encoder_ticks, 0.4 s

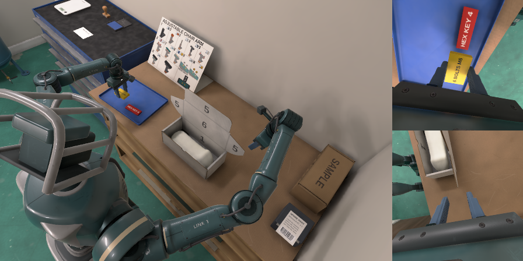R joints 100 32 -84 48 -73 99 -71, 602 -243 1079, 0 33 -94, 100 2 0, 40. L joints 81 70 -87 77 -92 85 -74, 472 500 892, 0 1 -100, -99 -16 0, 44. Torso joints 372. Base. Camera 43 -411 1845, 46 38 -80, 70 -71 5
3191,2410,1098,2596,1221,3173,1243,40,2971,2844,1063,2920,997,3012,1207,44,372,0,0,2048

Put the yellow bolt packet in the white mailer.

3193,2409,1098,2594,1221,3175,1242,40,3024,2773,1041,3044,1001,3050,1358,40,371,0,0,2048
